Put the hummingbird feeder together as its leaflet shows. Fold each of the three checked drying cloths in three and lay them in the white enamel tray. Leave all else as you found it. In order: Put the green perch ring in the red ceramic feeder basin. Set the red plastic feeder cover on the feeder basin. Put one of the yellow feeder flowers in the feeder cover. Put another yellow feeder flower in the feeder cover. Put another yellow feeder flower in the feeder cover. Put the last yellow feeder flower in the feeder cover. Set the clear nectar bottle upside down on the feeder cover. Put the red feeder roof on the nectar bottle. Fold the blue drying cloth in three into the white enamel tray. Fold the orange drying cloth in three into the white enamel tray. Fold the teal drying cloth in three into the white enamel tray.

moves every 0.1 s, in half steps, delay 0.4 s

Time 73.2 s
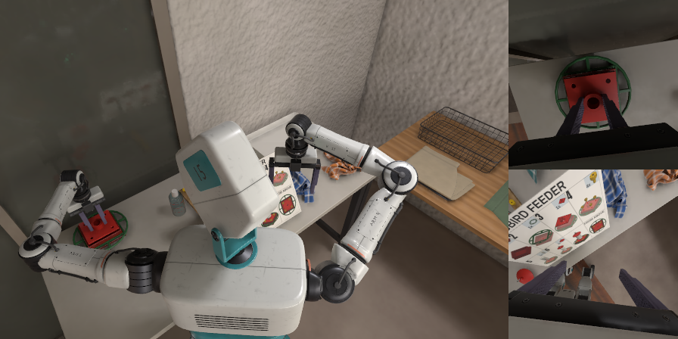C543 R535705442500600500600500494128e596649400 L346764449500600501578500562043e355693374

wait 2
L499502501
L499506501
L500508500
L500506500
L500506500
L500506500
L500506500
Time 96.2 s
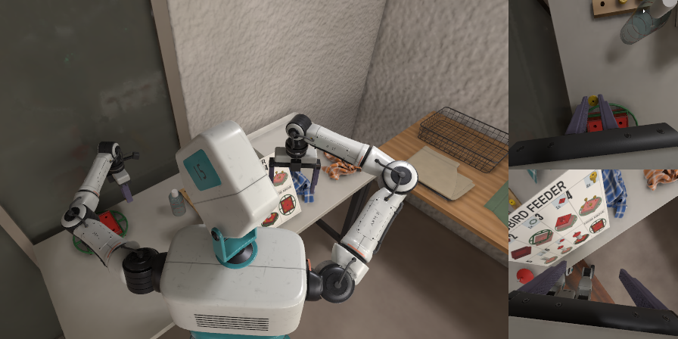C543 R535705442500600500600500494128e596649400 L368757477500600500563499422024e370698403

L443510461
L459518473
L478526485
L493520493
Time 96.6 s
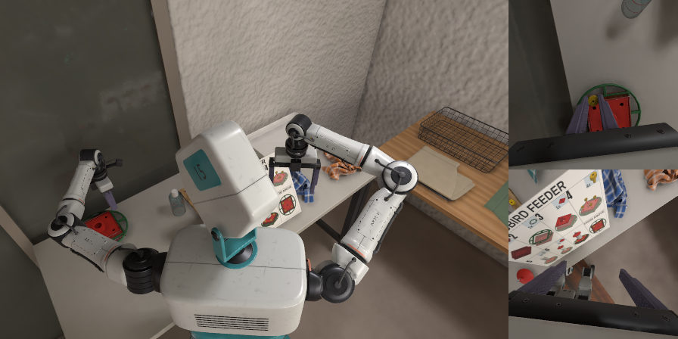C543 R535705442500600500600500494128e596649400 L354758468500600500563500422024e364697395

hold
hold
hold
hold
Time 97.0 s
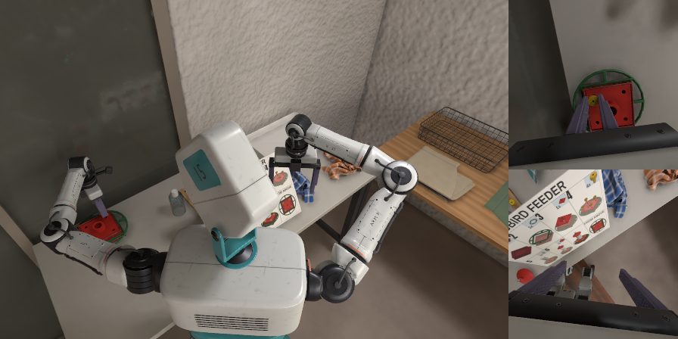C543 R535705442500600500600500494128e596649400 L347762463500600499563499422024e361697389

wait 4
L500502500
L501504501
L501506501
L500506500
L500506500
L500506500
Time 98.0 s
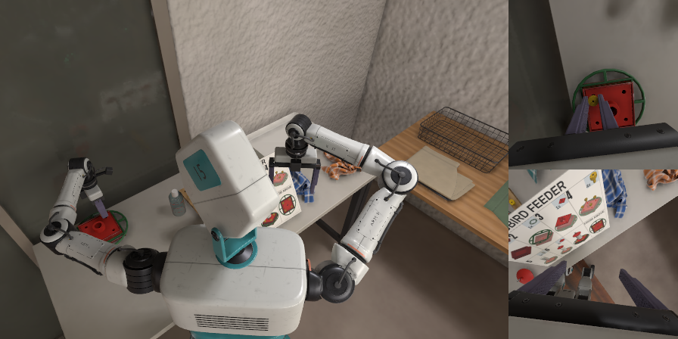C543 R535705442500600500600500494128e596649400 L347763463500600500563500422024e361697389

L500506500
L500506500
L500506500
L500506500
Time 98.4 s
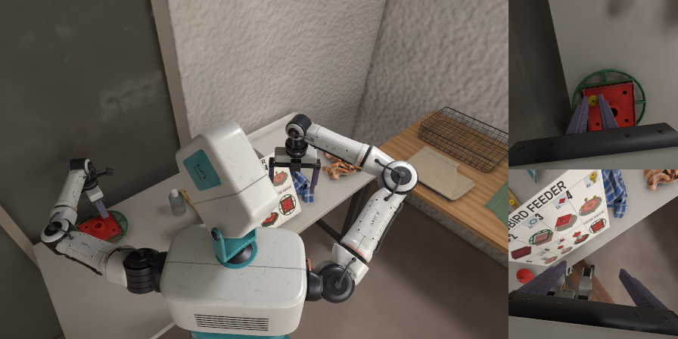C543 R535705442500600500600500494128e596649400 L347764463500600500563500422024e361697389

L500506500
L500506500
hold
hold
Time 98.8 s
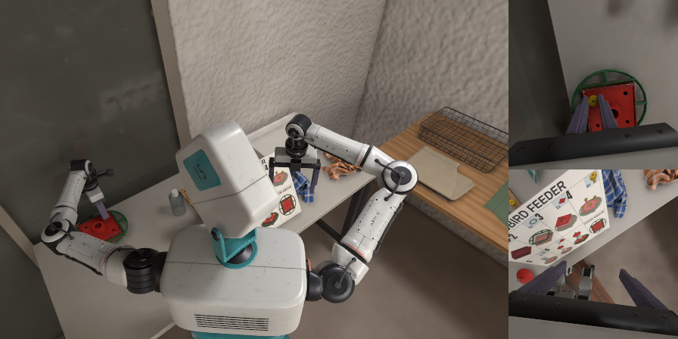C543 R535705442500600500600500494128e596649400 L347765463500600500563499422024e361698389

hold
L500502500
L500504500
L500504500
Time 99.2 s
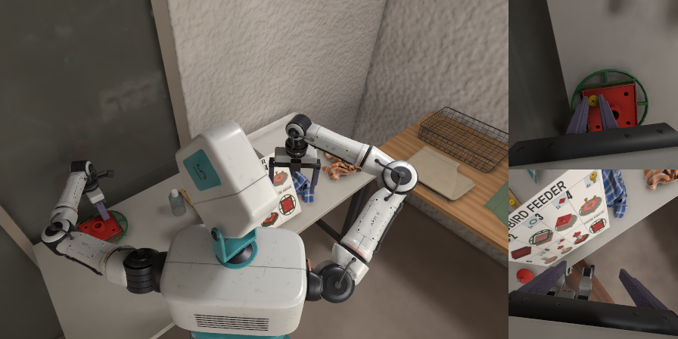C543 R535705442500600500600500494128e596649400 L347766463500600500563500422024e361698389

L500504500
L500504500
L500504500
L500506500
hold
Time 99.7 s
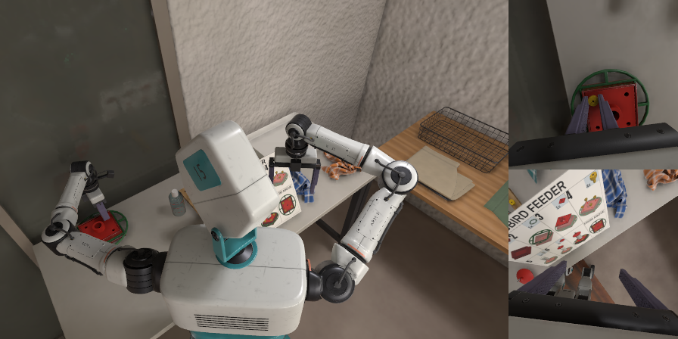C543 R535705442500600500600500494128e596649400 L347767463500600500563500422024e361698389

L500508500
hold
hold
L500506500
L500504500
L500502500
L500500500
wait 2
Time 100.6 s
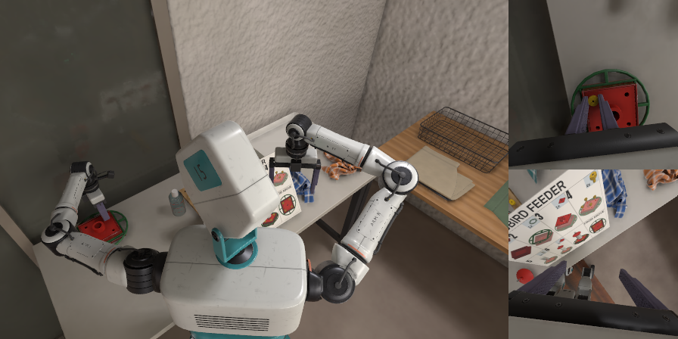C543 R535705442500600500600500494128e596649400 L347767463500600500563500422024e361698389

L500500500500500500510
L500500500500500500508
hold
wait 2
L500500500
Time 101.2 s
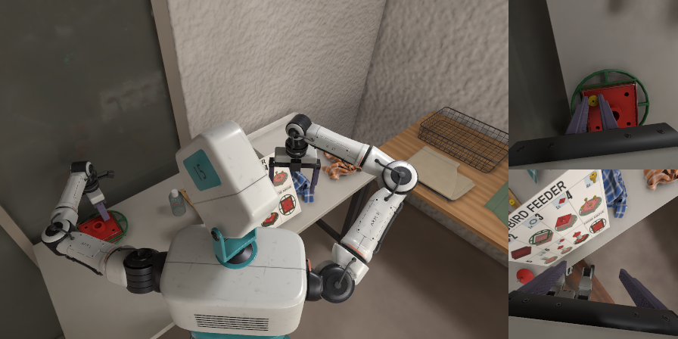C543 R535705442500600500600500494128e596649400 L347767463500600500563500422024e361698389

hold
hold
hold
hold
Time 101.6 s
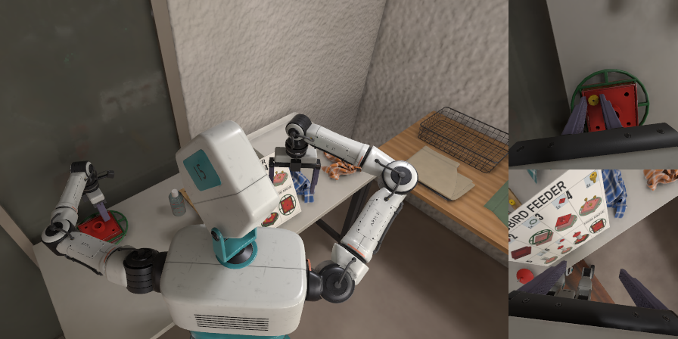C543 R535705442500600500600500494128e596649400 L347767463500600500563500422032e361698389

L500498500
L500496500
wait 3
L500496500
L500490500
L500488500
L500490500
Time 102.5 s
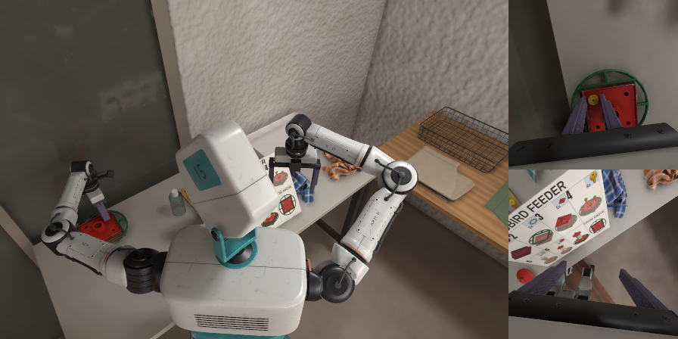C543 R535705442500600500600500494128e596649400 L347767463500600500563500422032e361698389

hold
hold
hold
L500500500500500500477
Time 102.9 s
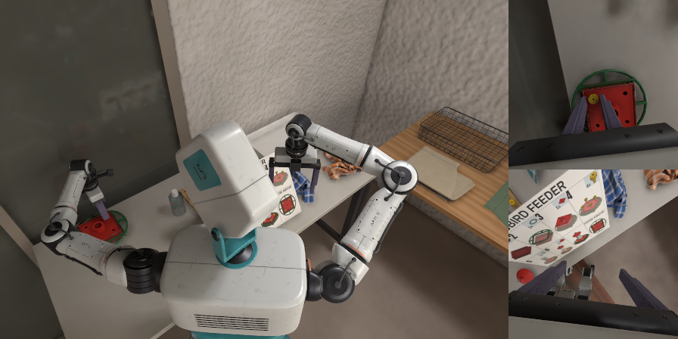C543 R535705442500600500600500494128e596649400 L347765463500600500563500422032e361697389

hold
hold
hold
hold
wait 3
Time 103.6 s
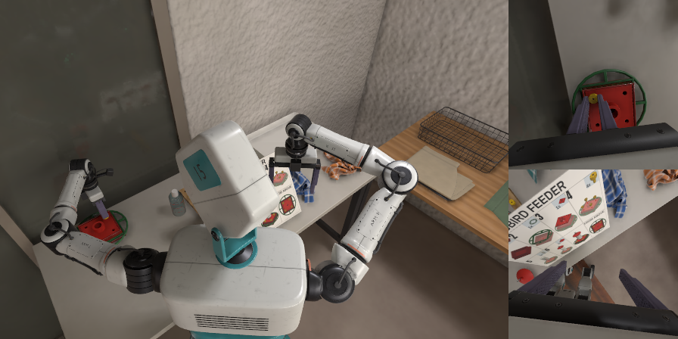C543 R535705442500600500600500494128e596649400 L347764463500600500563500422010e361697389

L500504500
L500506500
L500508500
L500506500
L500506500
L500506500
L500506500
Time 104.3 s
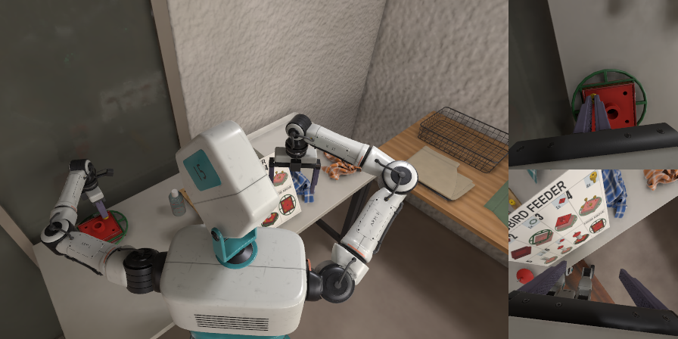C543 R535705442500600500600500494128e596649400 L347765463500600500563500422007e361697389

L500508500
L500510500
L500512500
hold
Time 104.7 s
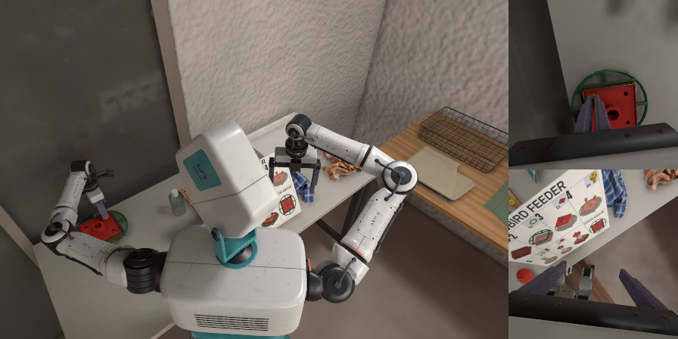C543 R535705442500600500600500494128e596649400 L347766463500600500563500422007e361698389

L500514500
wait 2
L500508500
L500502500
L500496500
L500492500
L500490500
L500494500
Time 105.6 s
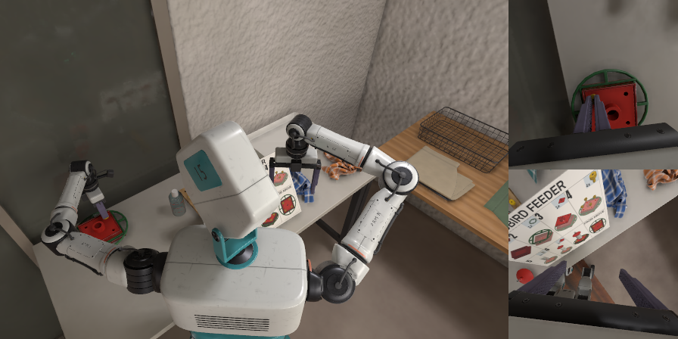C543 R535705442500600500600500494128e596649400 L347766463500600500563500422007e361698389

L500498500
hold
hold
L500500500500500500526
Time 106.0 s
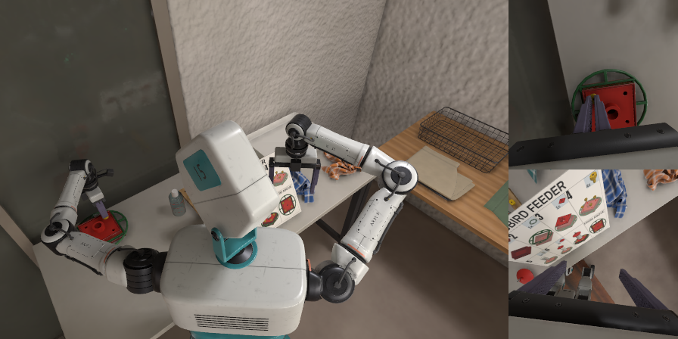C543 R535705442500600500600500494128e596649400 L347765463500600500563500422007e361698389

hold
hold
hold
hold
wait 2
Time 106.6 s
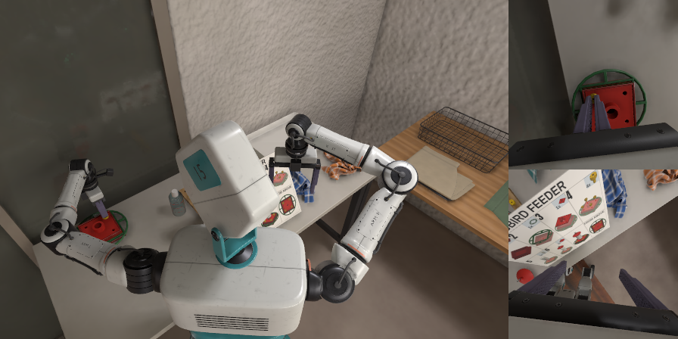C543 R535705442500600500600500494128e596649400 L347764463500600500563500422015e361697389

hold
L500506500
L500510500
L500512500
L500510500
hold
L500502500
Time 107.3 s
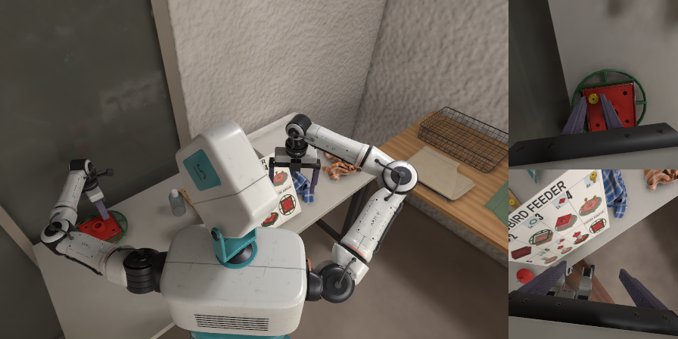C543 R535705442500600500600500494128e596649400 L347765463500600500563500422033e361698389

hold
hold
L500500500500500500496
hold
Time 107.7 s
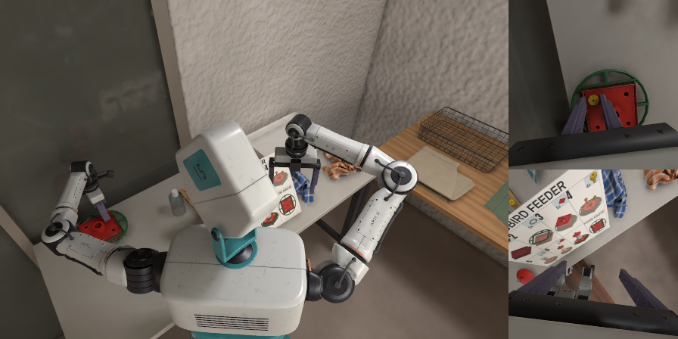C543 R535705442500600500600500494128e596649400 L347767463500600500563500422033e361698389

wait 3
L500500500500500500496
hold
L500500500500500500496
hold
L500500500500500500496
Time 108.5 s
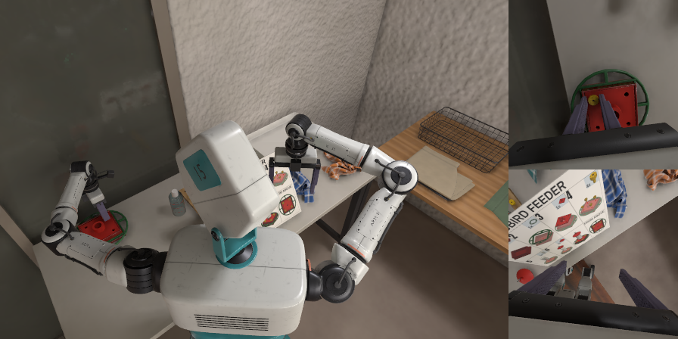C543 R535705442500600500600500494128e596649400 L347767463500600500563500422029e361698389

hold
hold
hold
L500498500
hold
L500496500
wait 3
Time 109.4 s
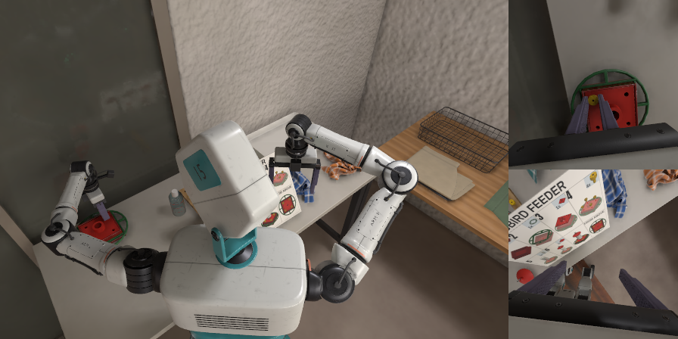C543 R535705442500600500600500494128e596649400 L347767463500600500563500422024e361698389

L500504500
L500506500
L500508500
L500506500
L500508500
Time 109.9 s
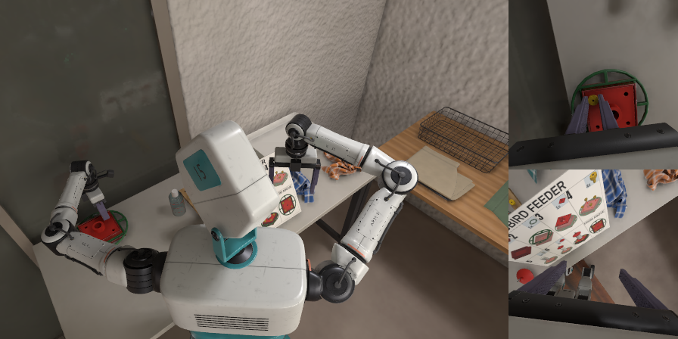C543 R535705442500600500600500494128e596649400 L347766463500600500563500422024e361698389

L500510500
hold
hold
L500506500500500500511
L500502500
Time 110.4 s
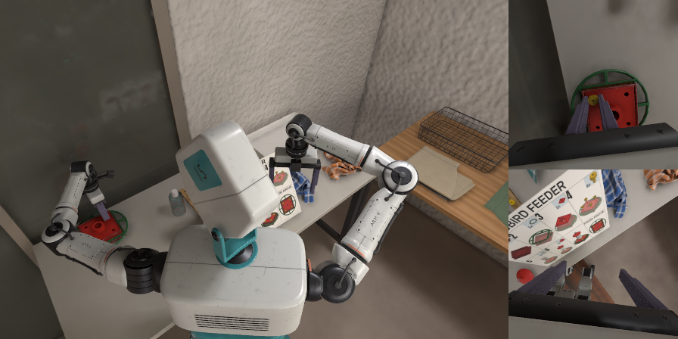C543 R535705442500600500600500494128e596649400 L347767463500600500563500422024e361698389

hold
hold
hold
hold
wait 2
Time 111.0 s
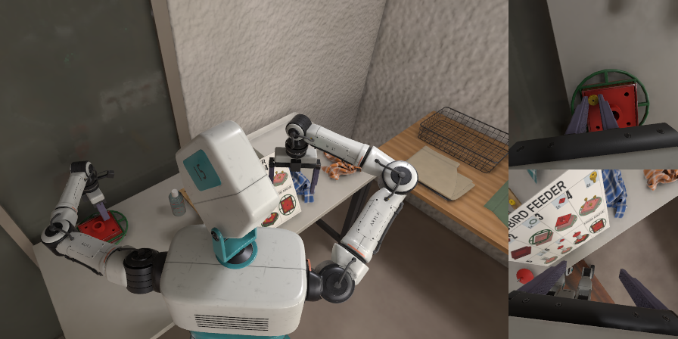C543 R535705442500600500600500494128e596649400 L347767463500600500563500422027e361698389

L500482500
L504466501
L520460508
L540464518
L558474529
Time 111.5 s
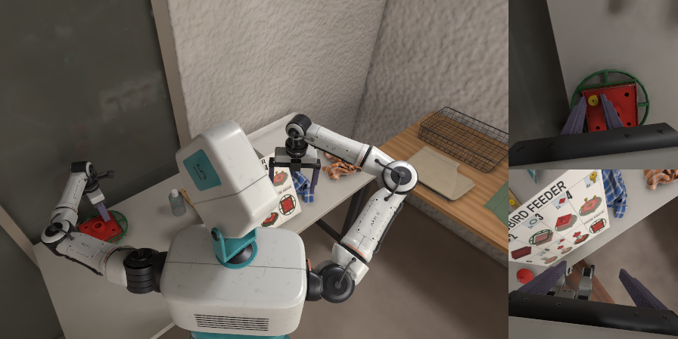C543 R535705442500600500600500494128e596649400 L347767463500600500563500422035e361698389

L568484532
L574490535
L577492535
L574492535
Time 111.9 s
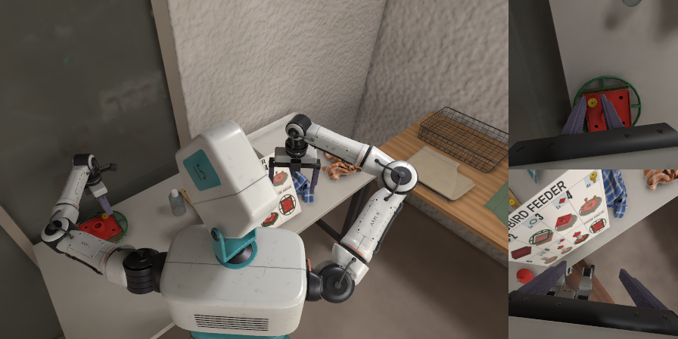C543 R535705442500600500600500494128e596649400 L353759465500600500563500422035e361697390

L572492537
L572496539
L571502544
L570504545
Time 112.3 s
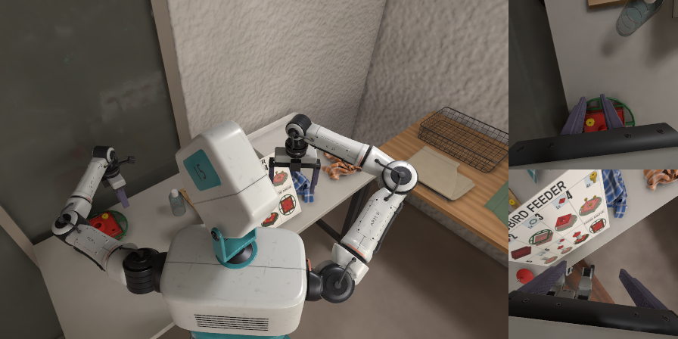C543 R535705442500600500600500494128e596649400 L369757473500600500563500422035e365698397

L568502544
L568502544
L567502545
L570504545
